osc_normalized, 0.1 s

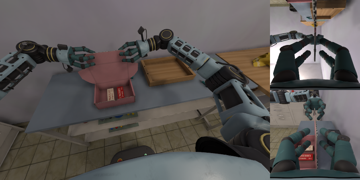R 553 -42 257, 1 97 -25, 100 -1 2, 22, tips 18 -19 131, 19 19 131, -19 19 131, -19 -19 131. L 553 109 257, 0 -97 -24, 100 0 2, 21, tips 19 19 131, 19 -19 131, -19 -19 131, -19 19 131. Base. Camera 128 -15 512, 60 -13 -79, -21 -98 0

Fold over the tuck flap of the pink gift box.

[0.000, 0.000, 0.000, 0.000, 0.000, 0.000, 0.71, 0.000, 0.033, 0.000, 0.000, -0.034, -0.002, 0.000, -0.031, 0.000, 0.000, 0.033, 0.002, 0.000, 0.000, 0.000, 0.000, 0.000, 0.000, 0.68, 0.000, -0.026, 0.000, 0.000, 0.027, -0.001, 0.000, 0.027, -0.001, 0.000, -0.036, -0.004, 0.000, 0.000, 0.000]
